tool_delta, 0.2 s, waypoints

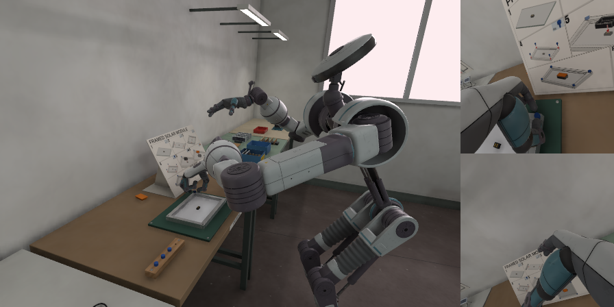R -44 220 1415, -49 43 -76, -81 9 58, 119, tips 21 -14 152, 30 130 154, 6 130 155. L -146 555 1118, 2 100 0, 98 -2 20, 10, tips 24 -37 133, 26 -79 135, 9 -55 87. Camera 1385, 1 30 95, 100 -4 0

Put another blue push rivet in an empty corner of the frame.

L499500489500500500499t500500500i500500500m500501505
